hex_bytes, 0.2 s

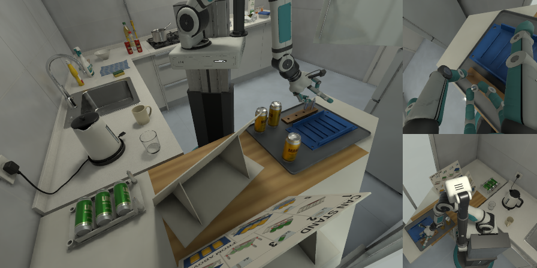R 466 518 773, 67 74 4, -74 67 -4, 34, tips 0 -23 147, 109 -35 133, 15 21 147, -15 21 148, -113 -37 129. Camera 637, -9 67 74, 99 13 0

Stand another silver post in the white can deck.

83D71B649800800800D028008008008008008007F67F07FC8077EF7FD800800800
